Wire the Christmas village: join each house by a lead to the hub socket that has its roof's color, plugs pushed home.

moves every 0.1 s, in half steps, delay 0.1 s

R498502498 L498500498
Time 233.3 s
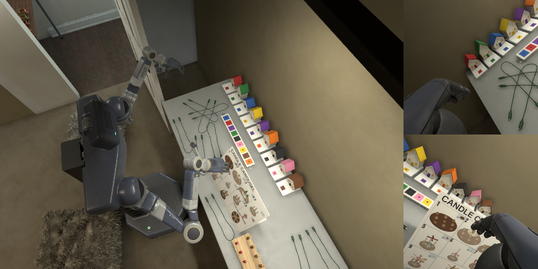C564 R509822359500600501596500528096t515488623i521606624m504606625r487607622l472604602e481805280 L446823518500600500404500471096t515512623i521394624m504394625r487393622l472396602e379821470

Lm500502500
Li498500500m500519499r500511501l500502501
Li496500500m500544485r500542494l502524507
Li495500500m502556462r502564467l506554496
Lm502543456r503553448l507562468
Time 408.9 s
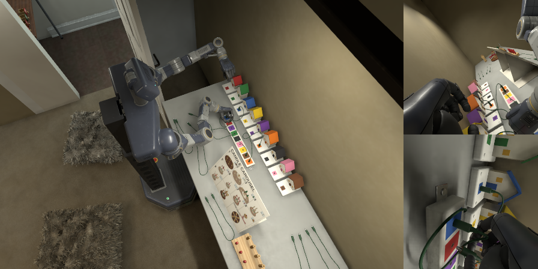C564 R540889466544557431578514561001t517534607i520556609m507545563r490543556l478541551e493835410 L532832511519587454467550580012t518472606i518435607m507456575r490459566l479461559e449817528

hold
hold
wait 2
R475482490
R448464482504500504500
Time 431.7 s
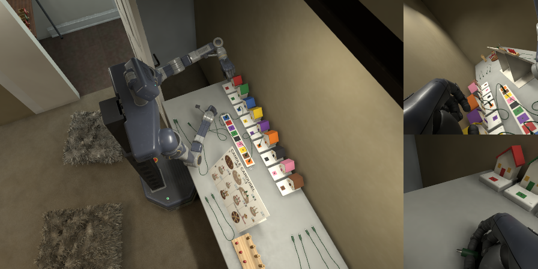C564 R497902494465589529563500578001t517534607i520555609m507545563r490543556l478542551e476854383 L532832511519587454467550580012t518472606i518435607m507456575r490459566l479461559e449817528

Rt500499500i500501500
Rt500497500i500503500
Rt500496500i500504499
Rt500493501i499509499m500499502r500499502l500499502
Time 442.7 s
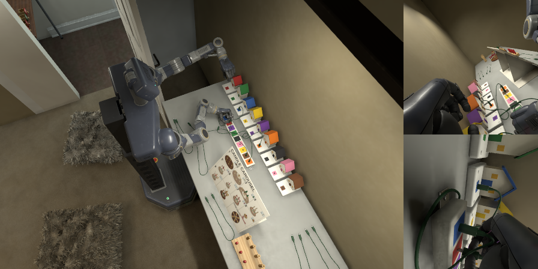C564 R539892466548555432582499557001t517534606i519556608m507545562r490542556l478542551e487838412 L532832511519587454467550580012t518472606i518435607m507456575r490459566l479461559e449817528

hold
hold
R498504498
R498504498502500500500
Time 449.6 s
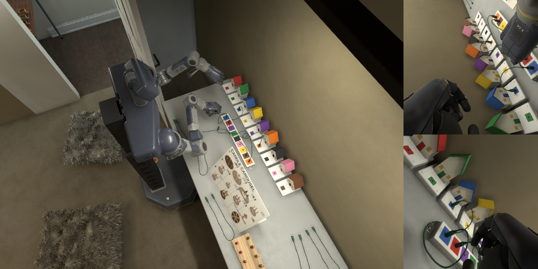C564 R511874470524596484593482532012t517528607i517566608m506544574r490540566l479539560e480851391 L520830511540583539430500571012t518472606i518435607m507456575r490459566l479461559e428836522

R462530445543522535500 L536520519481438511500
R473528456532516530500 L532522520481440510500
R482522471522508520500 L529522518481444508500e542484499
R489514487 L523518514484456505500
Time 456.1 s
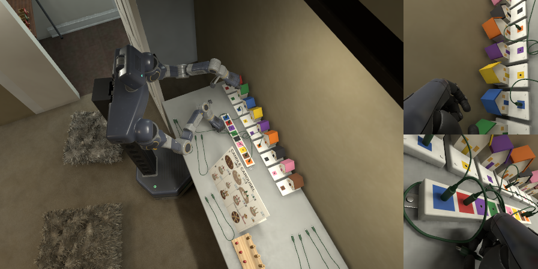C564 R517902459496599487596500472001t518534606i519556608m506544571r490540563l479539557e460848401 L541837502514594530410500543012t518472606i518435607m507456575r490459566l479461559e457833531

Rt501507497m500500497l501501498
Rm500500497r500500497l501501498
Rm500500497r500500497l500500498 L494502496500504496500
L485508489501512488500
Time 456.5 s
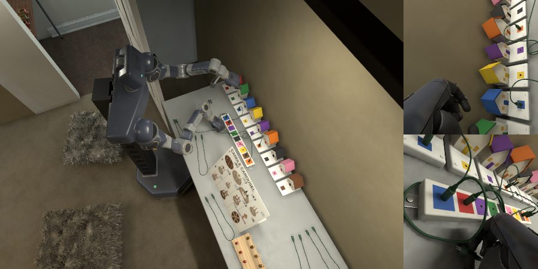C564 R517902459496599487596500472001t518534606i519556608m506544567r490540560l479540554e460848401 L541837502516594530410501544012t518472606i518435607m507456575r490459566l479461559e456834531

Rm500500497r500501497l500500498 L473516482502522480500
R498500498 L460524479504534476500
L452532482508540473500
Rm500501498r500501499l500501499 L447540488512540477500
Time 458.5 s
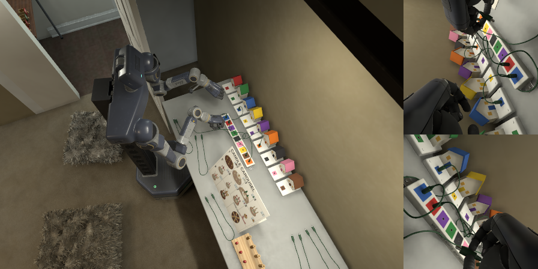C564 R522868442532587463585490551001t518534606i519556608m506545563r490542556l478542551e453853380 L521855501553577536443500582012t518472606i518435607m507456575r490459566l479461559e417855513

R565466489463452487500
R580468496461458485500
R589468503463466485500
R593472511465472483500
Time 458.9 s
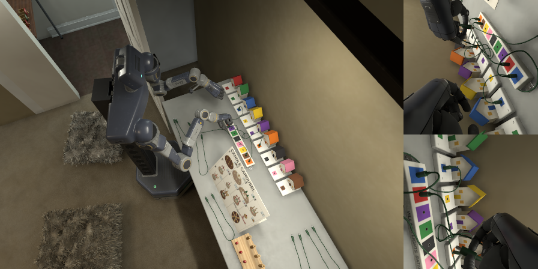C564 R540860441553571454564502577001t518534606i519556608m506545563r490542556l478542551e465847377 L521855501553577536443500582012t518472606i518435607m507456575r490459566l479461559e417855513

R587476513468480480500e567450507
R565482511479488484500
R541488507487494489500
R516496505
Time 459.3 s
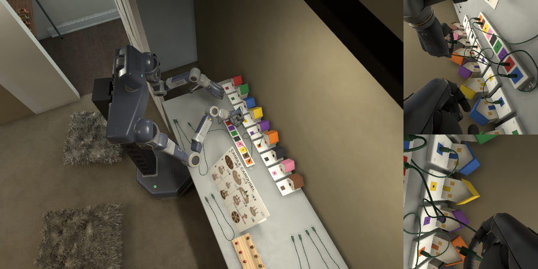C564 R555855443565555448557510582001t518534606i519556608m506545563r490542556l478542551e476839379 L521855501553577536443500582012t518472606i518435607m507456575r490459566l479461559e417855513

R504500502500498498500
hold
hold
hold
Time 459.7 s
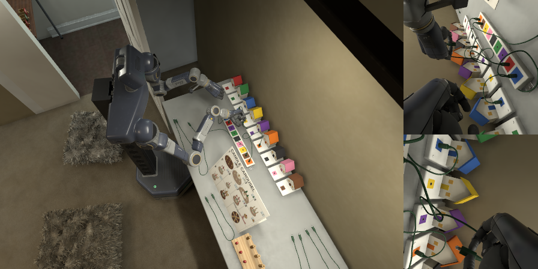C564 R556855443566554448556510582001t518534606i519556608m506545563r490542556l478542551e476838379 L521855501553577536443500582012t518472606i518435607m507456575r490459566l479461559e417855513

hold
L496502500
hold
hold
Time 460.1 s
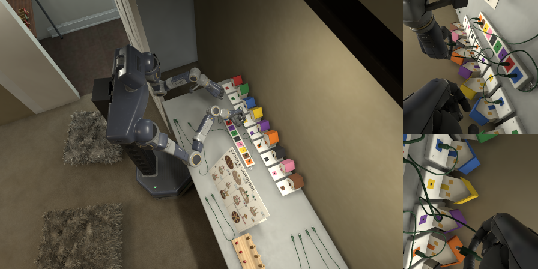C564 R556855443566554448556510582001t518534606i519556608m506545563r490542556l478542551e476838379 L521855501553577536443500582012t518472606i518435607m507456575r490459566l479461559e417855513

L503476492509500491500
L513446485517496485500
L518420475521494480500
L523404466522494478500
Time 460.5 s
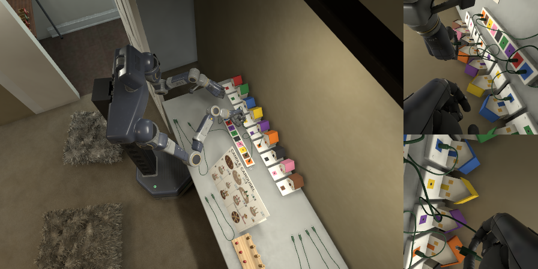C564 R556855443566554448556510582001t518534606i519556608m506545563r490542556l478542551e476838379 L524844498559567545441497581012t518472606i518435607m507456575r490459566l479461559e423853518

L525398458520494478500
L524396452519496481500
L524398446515496485500
L524400442511496489500
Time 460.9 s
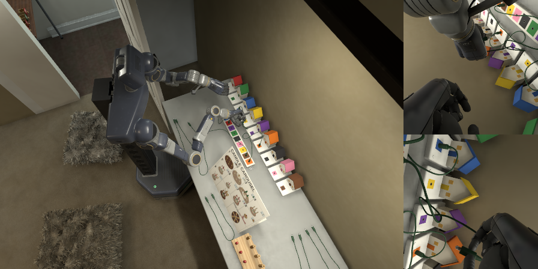C564 R556855443566554448556510582001t518534606i519556608m506545563r490542556l478542551e476838379 L530820489565552556437495578012t518472606i518435607m507456575r490459566l479461559e447842526

L521402436505498492500
L521404430e624404472
L518406424500502500500
L518408422496502504500
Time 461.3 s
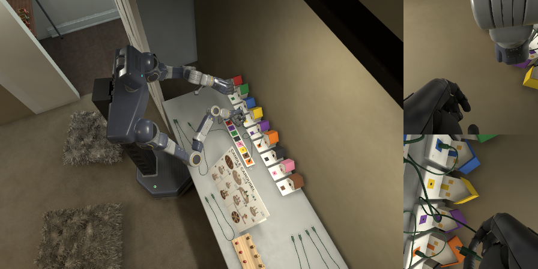C564 R556855443566554448556510582001t518534606i519556608m506545563r490542556l478542551e476839379 L535798474566549557437495577012t518472606i518435607m507456575r490459566l479461559e474823520

L518412418493504509500
L516416415489504511500
L515420411485504515500
L513424411483506517500
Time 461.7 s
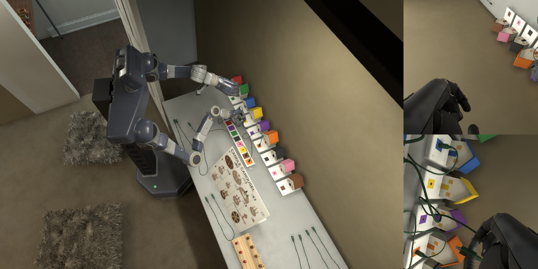C564 R556855443566554448556510582001t518534606i519556608m506545563r490542556l478542551e476839379 L539780455562559551439496579012t518472606i518435607m507456575r490459566l479461559e489803502

L511428413481508517500
L510438419479506518500
L507454435481506515500
L503470458487504511500
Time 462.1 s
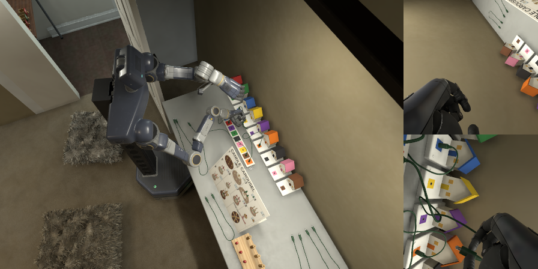C564 R556855443566554448556510582001t518534606i519556608m506545563r490542556l478542551e476839379 L541767437555574539443499582012t518472606i518435607m507456575r490459566l479461559e492788485

L500486480
L500498496498500500500
hold
hold
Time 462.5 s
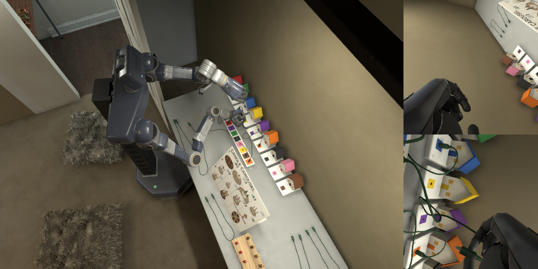C564 R556855443566555448556510582001t518534606i519556608m506545563r490542556l478542551e476839379 L541765434553576537443500582012t518472606i518435607m507456575r490459566l479461559e492786483

hold
hold
B500500503
B500500512
B500500526
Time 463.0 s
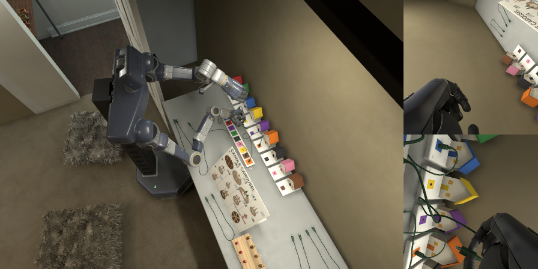C564 R556855445567555450555509583001t518534606i519556608m506545563r490542556l478542551e477839380 L541765436553576538442500582012t518472606i518435607m507456575r490459566l479461559e491786484

B501499539
B501499550
B501500559
B501500566
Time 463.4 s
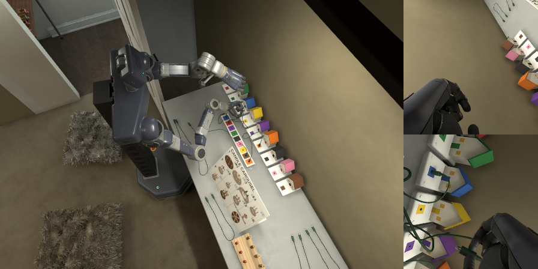C564 R554855467573555460542510590001t518534606i519556608m506545563r490542556l478542551e485839392 L540765456547576545431500572012t518472606i518435607m507456575r490459566l479461559e483786497

B501500571
R496500500 B501500574
B501500574
B500499571
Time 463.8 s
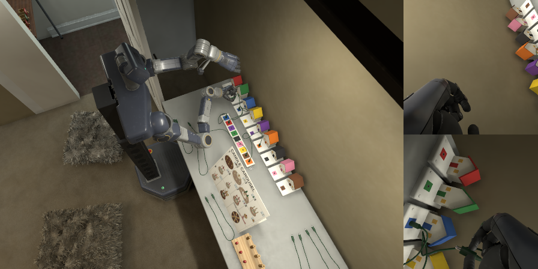C564 R543855501581554477521510597001t518534606i519556608m506545563r490542556l478542551e493839411 L532765487536576554417500555012t518472606i518435607m507456575r490459566l479461559e468786513

B500499566
B501500559
B501500550
B501500538
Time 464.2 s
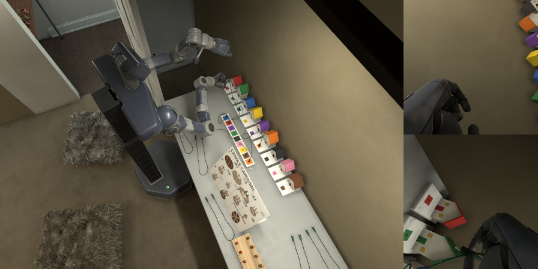C564 R529855525583554492503510599001t518534606i519556608m506545563r490542556l478542551e496839428 L521765510525576559408500539012t518472606i518435607m507456575r490459566l479461559e453786524

B500500526
B500500512
hold
hold
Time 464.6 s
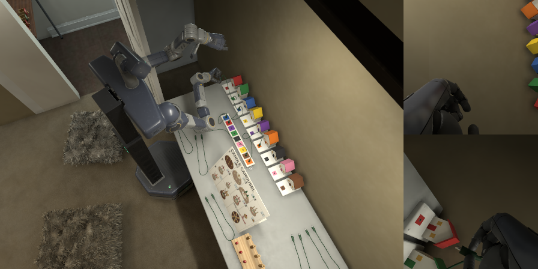C564 R525855531584554496498510600001t518534606i519556608m506545563r490542556l478542551e497839433 L517765516522576561406500535012t518472606i518435607m507456575r490459566l479461559e449786527

hold
hold
hold
hold
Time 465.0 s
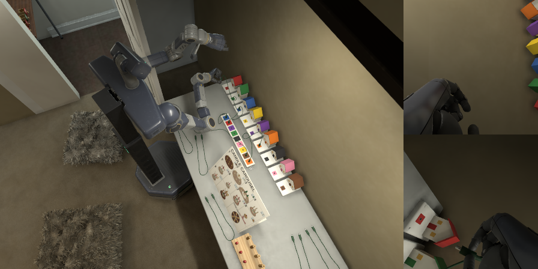C564 R525855531584555496499510600001t518534606i519556608m506545563r490542556l478542551e497839433 L518765515522576561406500535012t518472606i518435607m507456575r490459566l479461559e449786526

hold
R507518514500500498500
R518536531
R536544545500500498500
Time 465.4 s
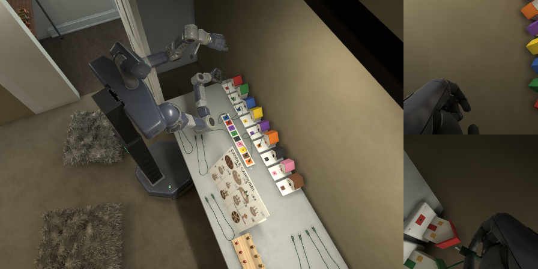C564 R527859534584554496499510599001t518534606i519556608m506545563r490542556l478542551e496838435 L518765515522576561406500535012t518472606i518435607m507456575r490459566l479461559e449786526

R548546552
R550550548500498500500
R543554539
R526550522502498502500
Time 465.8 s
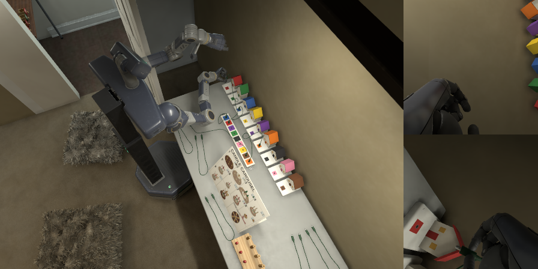C564 R538870544584554495499511599001t518534606i519556608m506545563r490542556l478542551e496833443 L518765516522576561406500535012t518472606i518435607m507456575r490459566l479461559e449786526

R509538507
R500522500
hold
hold
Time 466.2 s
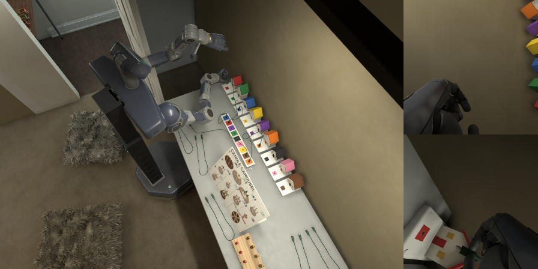C564 R539875545584554496498510600001t518534606i519556608m506545563r490542556l478542551e495833445 L518765515522576561406500535012t518472606i518435607m507456575r490459566l479461559e449786526

hold
R498524498
R500546496498498500500
R500558498496498498500
R498560498496500498500
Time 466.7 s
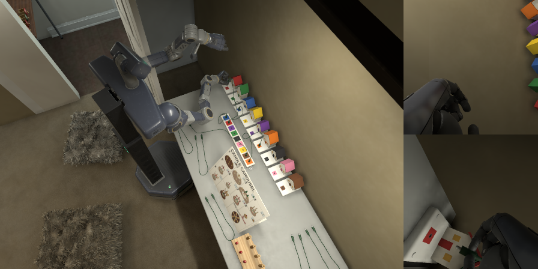C564 R540882545584554496498511599001t518534606i519556608m506545563r490542556l478542551e493834446 L518765515522576561406500535012t518472606i518435607m507456575r490459566l479461559e449786526

R498548498
R498532498498500500500
R498516500
hold
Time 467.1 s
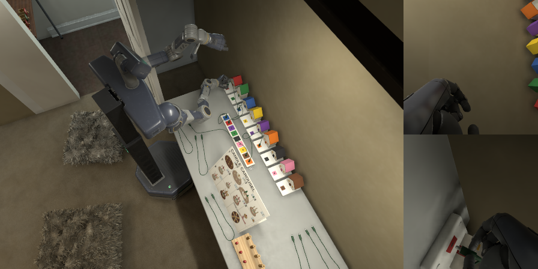C564 R539891545584554495498513599001t518534606i519556608m506545563r490542556l478542551e490834449 L518765516522576561406500535012t518472606i518435607m507456575r490459566l479461559e449786526

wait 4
R498500500
hold
R498500500
hold
